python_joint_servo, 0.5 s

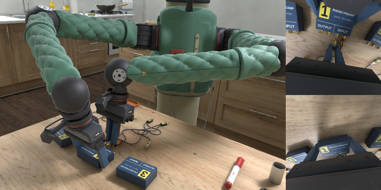R joints 107 41 -117 82 -61 82 -114, 866 -291 23, -22 14 -97, -53 -85 0, 90. L joints 95 5 -96 84 88 -78 48, 783 -252 29, 15 -9 -99, -53 -85 -1, 11. Torso joints 486. Camera 1436 -105 447, -92 -8 -37, -10 99 4
right.servo_j([1.864, 0.719, -2.044, 1.432, -1.070, 1.432, -1.996])
right.gripper.move(0.090)
left.servo_j([1.663, 0.085, -1.673, 1.475, 1.527, -1.368, 0.841])
left.gripper.move(0.011)
torso.move(0.486)

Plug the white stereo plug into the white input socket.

right.servo_j([1.864, 0.719, -2.043, 1.431, -1.069, 1.433, -1.996])
right.gripper.move(0.080)
left.servo_j([1.661, 0.089, -1.675, 1.484, 1.482, -1.329, 0.864])
left.gripper.move(0.000)
